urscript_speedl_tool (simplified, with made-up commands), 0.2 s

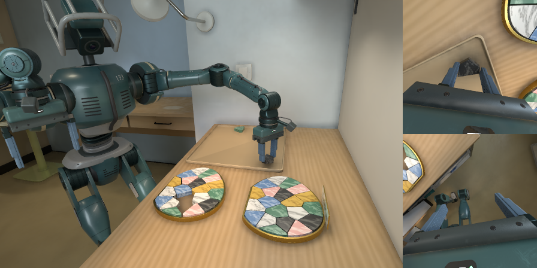R -381 215 523, 0 100 0, -71 0 -70, 110. L 219 404 811, 0 100 1, -85 0 -53, 48. Base. Camera 444, -2 35 94, 100 7 0

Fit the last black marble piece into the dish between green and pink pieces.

right: speedl(in_tool([0.000, 0.000, 0.000, 0.00, 0.00, 0.00]), a=5)
right: rq_move(0)
left: speedl(in_tool([0.004, 0.051, -0.094, 0.00, 0.00, 0.47]), a=5)
left: rq_move(153)
set_base([0.000, 0.000, 0.00])
